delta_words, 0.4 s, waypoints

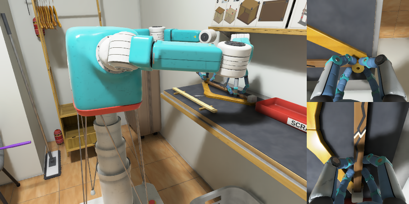R 347 325 899, 2 100 1, 93 -2 -37, 21, tips 0 -16 122, 19 0 122, 0 18 122, -17 0 123. L 262 314 1100, 0 100 0, -91 0 41, 25, tips 0 12 119, 12 0 119, 0 -27 125, -26 0 124. Base. Camera 366, -2 37 93, 100 5 0

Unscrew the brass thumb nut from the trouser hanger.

R left 1 tipaway 0 close 15t500515492i479500489m494479488r517500491 L right 0 ccw 2 open 4t500508504i507500504m500505498r508500499
